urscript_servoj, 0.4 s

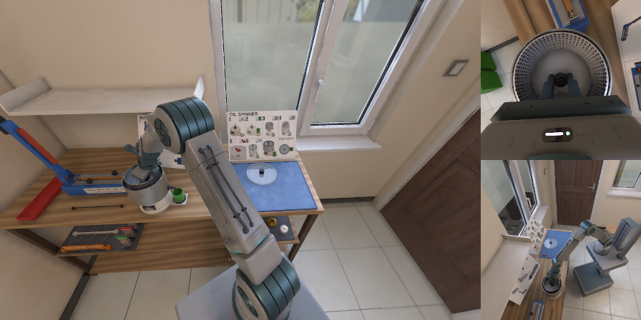R joints -8 38 8 94 21 25 132, 665 202 989, 33 32 -89, 70 -72 0, 24. Torso joints 569. Base. Head -31 43. Camera -5 108 1587, 63 -38 -68, -51 -86 0
servoj([-0.1442, 0.6664, 0.1368, 1.6489, 0.3624, 0.4422, 2.3095])
rq_move(198)
set_torso([0.569])
set_base([0.000, 0.000, 0.0000])
set_head([-0.5377, 0.7428])

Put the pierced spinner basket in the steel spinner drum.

servoj([-0.1359, 0.7073, 0.1499, 1.6579, 0.3740, 0.3931, 2.2852])
rq_move(223)
set_base([0.000, 0.000, 0.0001])
